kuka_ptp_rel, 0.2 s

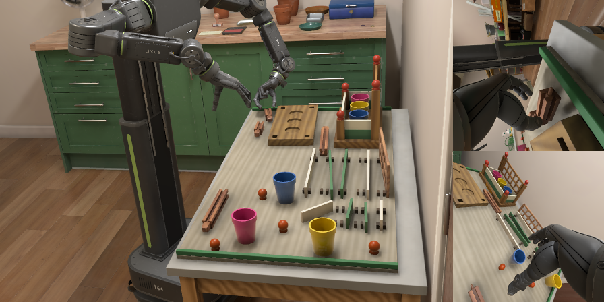R joints 110 75 -123 114 92 -38 -4, 481 -279 320, 0 0 -100, 77 64 0, 81, tips 13 -10 103, 18 89 104, 3 90 105, -11 90 102, -24 88 86. L joints 37 71 -100 76 -25 63 -30, 261 340 60, 39 -63 -67, 85 53 0, 43, tips 13 -12 104, 20 -67 105, 5 -67 105, -8 -33 55, -18 -33 50. Torso joints 850. Base. Camera 1327 -1600 910, -50 75 -43, 85 51 -10

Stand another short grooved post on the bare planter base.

R: PTP_REL {A1 0.01, A2 0.05, A3 0.00, A4 0.04, A5 -0.02, A6 -0.01, A7 0.00}
L: PTP_REL {A1 -1.35, A2 -2.60, A3 0.32, A4 -3.86, A5 0.91, A6 0.74, A7 -1.48}
L: GRIP(43.1)
